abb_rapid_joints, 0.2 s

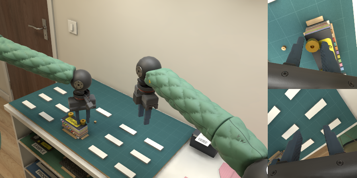R joints 101 11 -87 93 -79 94 -80, 704 184 1014, 0 0 -100, -29 -96 0, 42. L joints -27 113 19 126 102 -70 112, 585 444 886, 0 0 -100, -93 36 0, 32. Torso joints 526. Camera 144 -369 1606, 58 64 -51, 77 -64 6
T_ROB_R: MoveAbsJ [101.2,11.1,-86.8,93.3,-79.0,94.5,-79.9], vmax, fine, tool0;
T_ROB_R: g_MoveTo 41.5;
T_ROB_L: MoveAbsJ [-26.7,113.5,19.0,125.6,101.7,-70.0,112.0], vmax, fine, tool0;
T_ROB_L: g_MoveTo 32.2;
Set_torso [526.2];

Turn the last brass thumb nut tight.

T_ROB_L: MoveAbsJ [-25.6,114.8,17.2,125.6,102.5,-68.5,138.6], vmax, fine, tool0;
